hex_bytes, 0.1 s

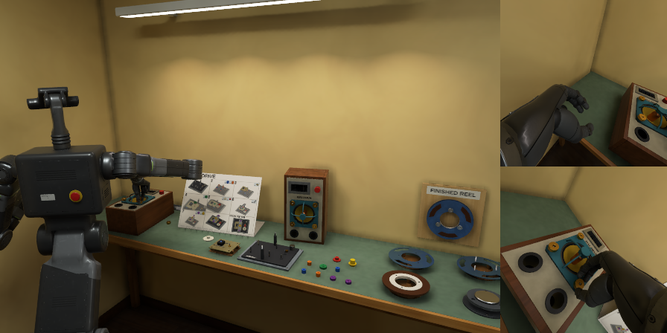R -586 678 1884, 0 100 0, -2 0 100, 18, tips 14 29 124, 25 63 125, 6 63 125, -10 43 56, -22 42 51. L -887 615 1844, 64 71 30, 42 0 -91, 29, tips 15 -25 124, 24 -68 125, 6 -69 126, -10 -40 66, -21 -39 60. Base. Camera 836, -1 26 96, 100 2 0

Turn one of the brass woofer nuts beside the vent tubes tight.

7F97F58038037FA5ADB678067F08008008178008008168008027F181B7F67FE815807809802800800800B20800800800800800800800800800800800800800800800800800800
